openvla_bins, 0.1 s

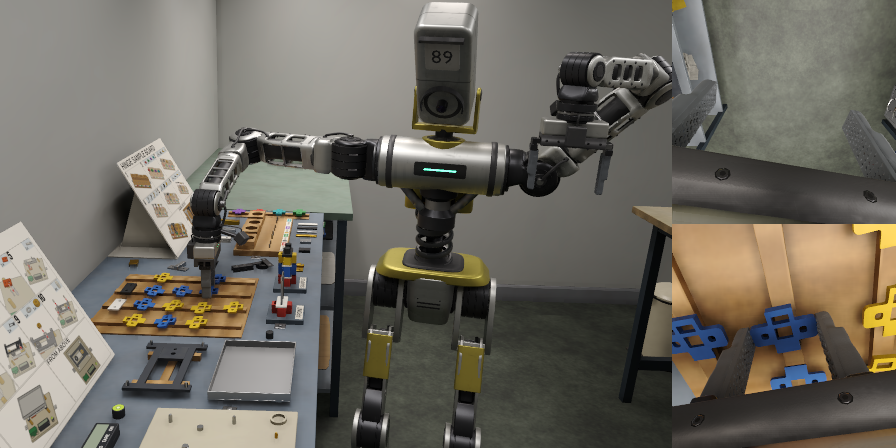R -302 151 1432, -4 95 29, 5 30 -95, 54. L 427 -73 1129, -4 96 29, 98 10 -19, 110. Base. Camera 595, 4 -96 -29

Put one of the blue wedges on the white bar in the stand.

128 127 128 128 128 128 102 128 128 128 128 128 128 255 128 128 128
